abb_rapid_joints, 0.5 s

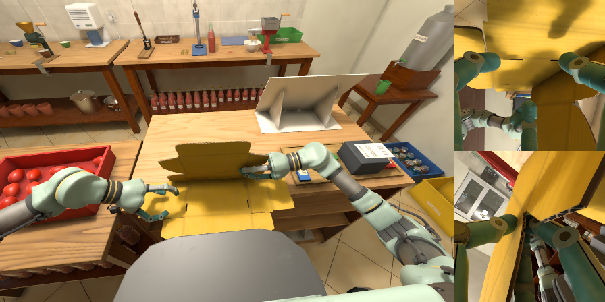R joints 26 43 -31 106 -89 71 -1, 440 -95 940, 6 95 -31, -99 1 -15, 11, tips 0 -21 143, 5 -9 145, -4 -8 145. L joints 40 65 -57 130 -116 60 79, 384 162 900, 19 -65 -74, 79 55 -28, 67, tips 0 42 147, 36 -21 147, -36 -21 146. Torso joints 380. Base. Camera 104 -7 1415, 68 -7 -73, -9 -100 0
T_ROB_R: MoveAbsJ [25.6,43.2,-30.6,106.1,-89.1,71.0,-0.5], vmax, fine, tool0;
T_ROB_R: g_MoveTo 10.6;
T_ROB_R: Set_thumb [0.0,-21.3,143.3];
T_ROB_R: Set_index [4.6,-8.6,144.6];
T_ROB_R: Set_middle [-4.2,-7.7,145.2];
T_ROB_L: MoveAbsJ [39.9,65.0,-56.7,129.7,-116.3,59.7,78.6], vmax, fine, tool0;
T_ROB_L: g_MoveTo 67.0;
T_ROB_L: Set_thumb [0.0,41.9,146.7];
T_ROB_L: Set_index [35.6,-20.5,146.8];
T_ROB_L: Set_middle [-35.9,-20.9,146.4];
Set_torso [380.2];
Set_base [0.0,0.0,0.0];

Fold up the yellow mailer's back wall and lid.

T_ROB_R: MoveAbsJ [11.6,44.0,-25.5,114.3,-90.3,58.4,-22.2], vmax, fine, tool0;
T_ROB_R: g_MoveTo 38.6;
T_ROB_R: Set_thumb [0.0,1.3,131.0];
T_ROB_R: Set_index [-34.7,-19.9,107.4];
T_ROB_R: Set_middle [35.3,-20.6,107.5];
T_ROB_L: MoveAbsJ [46.4,71.0,-59.5,123.8,-105.8,70.7,48.9], vmax, fine, tool0;
T_ROB_L: g_MoveTo 67.2;
T_ROB_L: Set_thumb [0.0,42.1,146.9];
T_ROB_L: Set_index [35.6,-20.6,146.8];
T_ROB_L: Set_middle [-36.2,-21.0,146.5];
